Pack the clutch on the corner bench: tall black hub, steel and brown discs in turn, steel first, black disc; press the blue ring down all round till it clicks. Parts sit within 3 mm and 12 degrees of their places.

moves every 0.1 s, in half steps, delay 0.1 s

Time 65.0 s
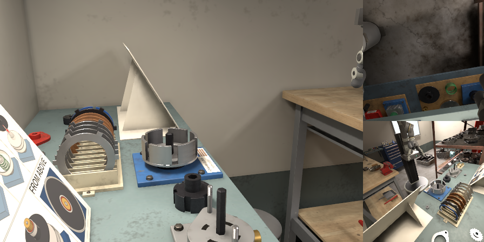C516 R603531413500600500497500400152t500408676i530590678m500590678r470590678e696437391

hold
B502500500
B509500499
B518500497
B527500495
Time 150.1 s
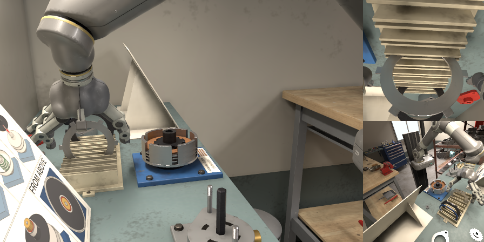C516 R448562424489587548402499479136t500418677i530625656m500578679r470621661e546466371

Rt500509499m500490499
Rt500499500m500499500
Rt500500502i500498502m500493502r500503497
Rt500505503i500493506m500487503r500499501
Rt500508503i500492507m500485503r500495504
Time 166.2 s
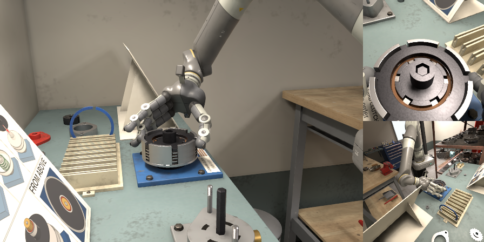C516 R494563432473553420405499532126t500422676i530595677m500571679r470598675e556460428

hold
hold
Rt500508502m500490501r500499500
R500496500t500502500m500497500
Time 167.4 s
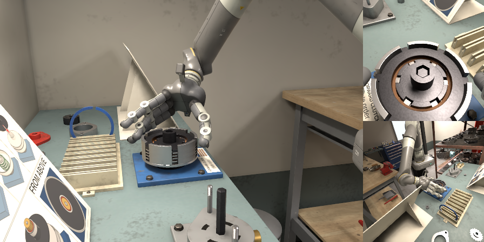C516 R494562432473553420405499532145t500415676i530614666m500583678r470615665e557460427

R500478500t500502500i500513490m500497499r500512490
R500452500506498500500t500503500m500496500r500508493
R498430499515496498500m500495500
R489416503525492499500t500503500e533454447
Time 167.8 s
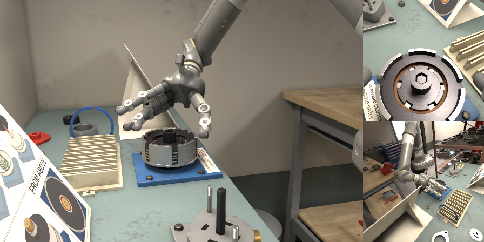C516 R494552432474558422405498530139t500417676i530624657m500580678r470624657e562454423

R475416510532490498500t500501501i500499500m500495501r500499500
R455430519536490497500t500501500i500500499m500499500r500500499
R440450529536490497500t500502501i500499500m500496501r500500501
R430472535536490497500t500506501i500497503m500490501r500498503
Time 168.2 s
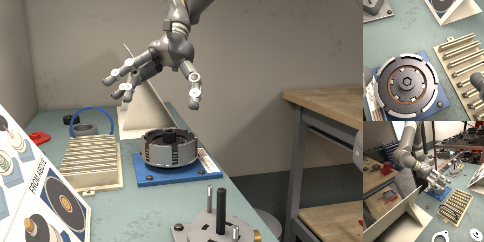C516 R483536437481578441402492521133t500419677i530623657m500575679r470624657e564449414

R428488536536492497500t500501499i500501500m500502499r500501500
R428496534535490499500t500500499
R428498534535490499500m500507499
R428500534535492499500
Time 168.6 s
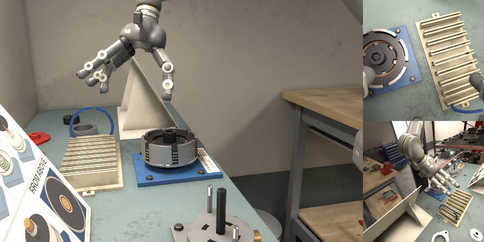C516 R470535445486591460401490512134t500420676i530625657m500577678r470625657e556455412

R428502534537492500500
R430502535537490500500
R428502534537490500500
R430502535537490500500
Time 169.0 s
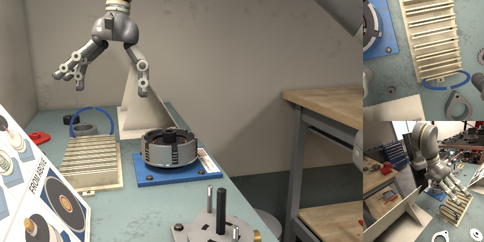C516 R452535454489599489401489500135t500420676i530625657m500578678r470625657e545465411

R433502534535490499500
R445504527535490499500
R460506518538490498500
R478510506537490500500e487504442
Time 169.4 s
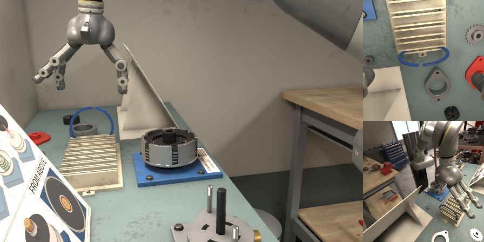C516 R441535459490598515401492490135t500420676i530625657m500578678r470625657e537475408

R490522499537490500500e500486425
R499544496538492498500
R503562497536492497500
R503566497532492498500
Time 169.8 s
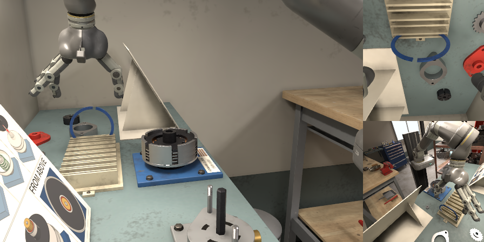C516 R440545459489591540402496482135t500420676i530625657m500578678r470625657e537473392

R503558497525492499500
R505540497517494498500
R504522501
R502508501
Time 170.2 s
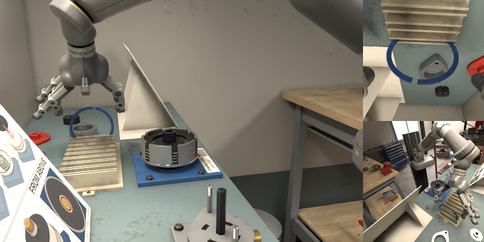C516 R440552459488586549402499478135t500420676i530625657m500578678r470625657e537474384

hold
hold
hold
R500516500t500503500m500497500
R500530500t500506501i500497502m500492502r500498502
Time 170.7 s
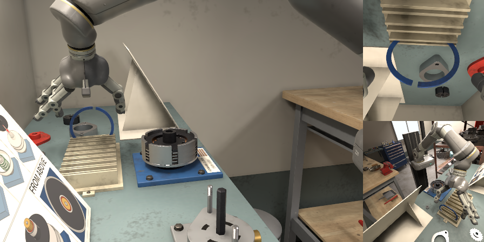C516 R440553459488586549402498478134t500421676i530625657m500578678r470625657e537474384

R500544500t500502500i500499500m500498500r500499500
R500548500t500505501i500497502m500494501r500498502
R500536500t500505500i500503498m500495499r500501499
R500518500t500509499m500490499
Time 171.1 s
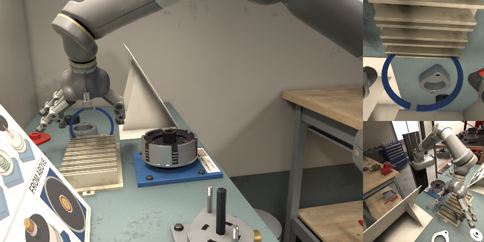C516 R440563459488586549402499479122t500426676i530623658m500571679r470621660e535477384

R500506500500500500500t500509499m500490499
Rt500508500m500496500
R500500500t500497501i500499501m500497501
Rt500500501i500497503m500491501r500500499
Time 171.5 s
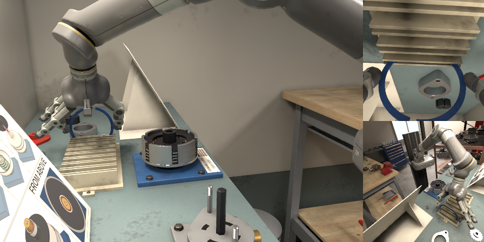C516 R440563459488586549402499479112t500431676i530625657m500566678r470622659e534478384

Rt500504502i500493506m500483501r500496503
Rt500508501i500491508r500492506
Rt500513501i500492507m500484500r500493505
R502496501i500492506r500496503
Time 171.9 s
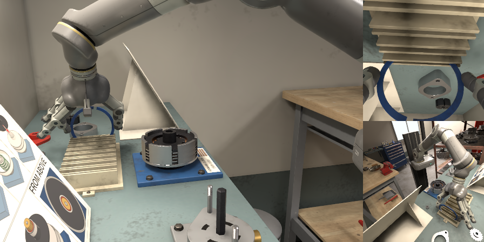C516 R440563459488586549402499478110t500429677i530617664m500562679r470610669e534478384

R502486501i500492506r500499501
R500462500i500494504m500484500
R498438499r500501499
R500416500
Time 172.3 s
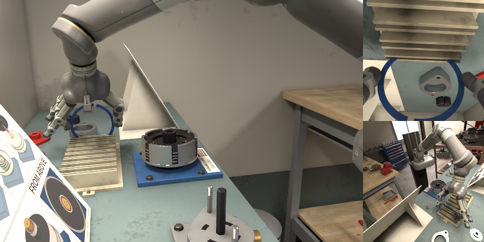C516 R440558459488586549402499478110t500430676i530608670m500563678r470608670e536475384

R502406501498502499500i500497502m500483500
R504406501488504499500i500496502r500497502
R506420500477506500500t500511501r500495503e505488541
R518444495470508502500
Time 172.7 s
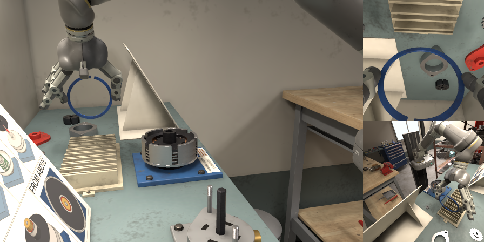C516 R441536459489590542402497481110t500430676i530604672m500563678r470606671e539470390

R533470484466508503500i500496502r500498501
R548486478462510502500i500495502r500498501
R557496474463510500500
R559500473463510500500i500496502r500498501
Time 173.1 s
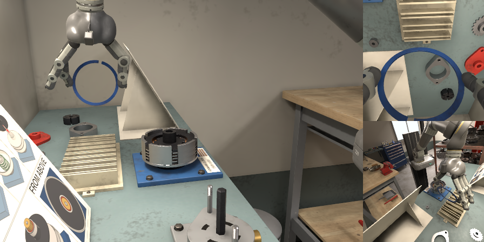C516 R451532454490598517401492489110t500430676i530599674m500563678r470603673e545462396

R558502470462510502500i500495502r500498501
R559502473462510502500
R559502473463510500500
R559500473463508500500r500498501
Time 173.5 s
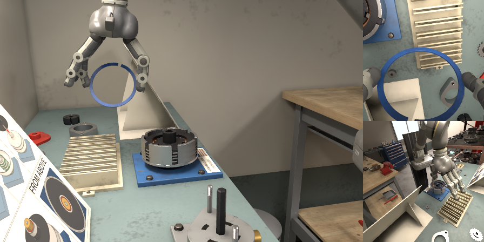C516 R462532448489599493401489498110t500430676i530595676m500563678r470601674e555454401

R559502473460508502500
R559502473460510502500
R559504473463510500500
R560506471463510500500
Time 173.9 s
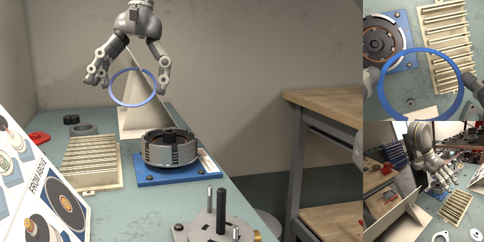C516 R477532440485592463401488510110t500430676i530594676m500563678r470600675e563448406

R559510473463510500500e524488517
R559522475462508502500e516494517
R555536473462508502500
R547546480461510500500
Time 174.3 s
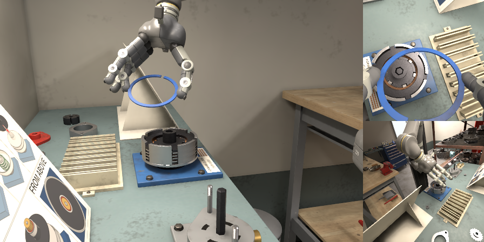C516 R488535434481580443402490519110t500430676i530594676m500563678r470600675e568446410

R535552487463510500500
R521556493463508500500
R509554498465508501500
R503550503473506501500
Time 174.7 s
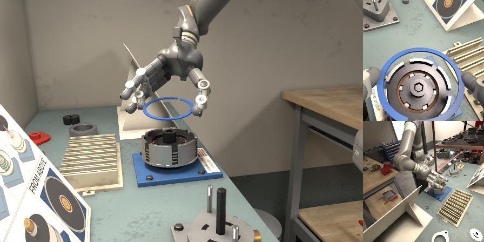C516 R494546431476561424404496527110t500430676i530594676m500563678r470600675e562452420

R503540503479504501500
R502524501487504501500
R500512500
R500504500
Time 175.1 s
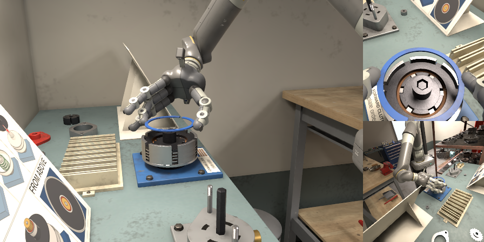C516 R495553432473550418405500531110t500430676i530594676m500563678r470600675e559457426

hold
hold
hold
R501502498
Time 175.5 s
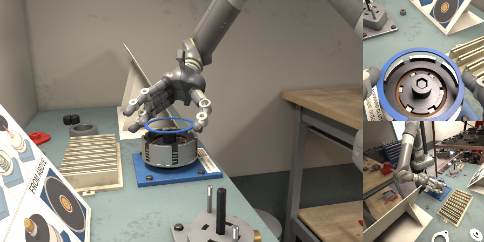C516 R495553432473550418405500531110t500430676i530594676m500563678r470600675e559457426

R500504500
R500508500
R498512499499500502500
R498516499
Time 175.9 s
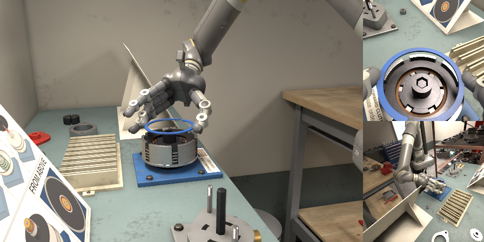C516 R494555431473550418405499531110t500430676i530594676m500563678r470600675e558458426

R500516500
R500512500
R500508500
R500506500
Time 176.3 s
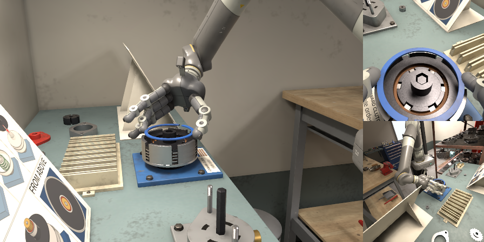C516 R494558431473550418405499531110t500430676i530594676m500563678r470600675e557460427

hold
hold
hold
R500498500t500505500m500492500
R500496500t500499500m500500501
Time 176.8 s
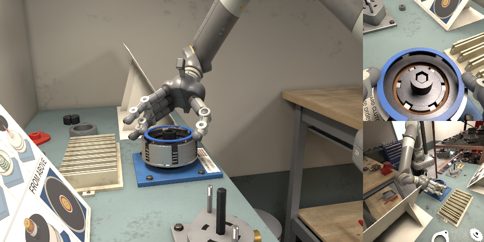C516 R494558432473550418405499531110t500430676i530594676m500563678r470600675e557460427

R500494500t500498500m500501500
Rt500497501m500503500
Rt500496501m500503500
R500498500t500493501i500509496m500510500r500507496
